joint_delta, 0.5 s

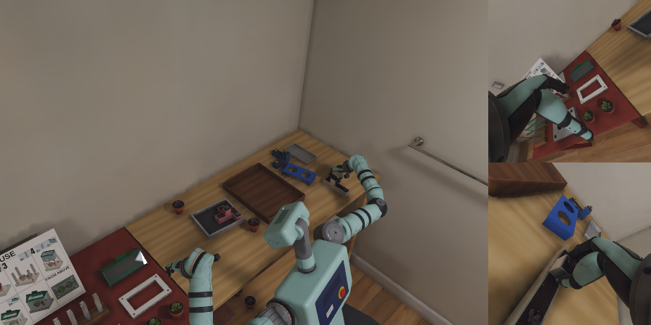R joints 141 143 -115 73 126 -79 -11, 319 -735 50, 0 0 -100, 98 -20 0, 27, tips 13 18 104, 18 58 105, 3 59 105. L joints 39 113 33 110 151 -121 81, 412 339 315, 0 0 -100, -100 0 0, 81, tips 13 10 103, 18 -89 104, 3 -90 105. Torso joints 105. Base. Camera -211 910 1500, 44 -64 -63, -81 -58 3

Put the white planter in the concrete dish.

R447471573486540451531485t502520495i499487497m501493498 L498497499503496502500500 T502 B500500500
